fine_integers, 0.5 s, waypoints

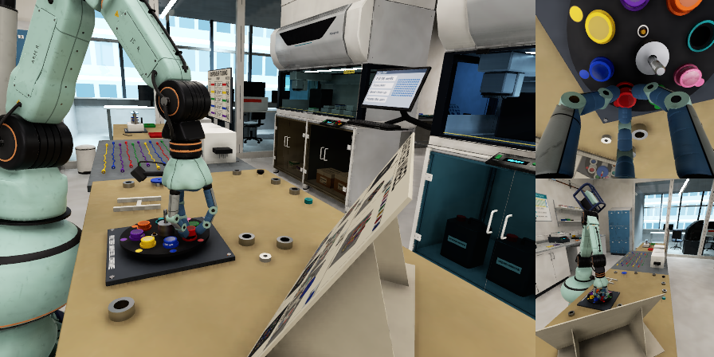R 179 -333 53, 1 -1 -100, 89 46 0, 19, tips 0 -15 146, 16 9 146, -16 10 146. Base. Camera -86 -878 328, 63 73 -27, 76 -65 4
17887,-33279,5284,16272,26775,-22,1880,0,-1518,14608,1588,924,14619,-1603,951,14604,0,0,0

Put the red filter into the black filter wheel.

17678,-33348,4699,16277,26773,-22,431,0,-535,14113,198,202,13918,-215,229,13903,1,0,-3
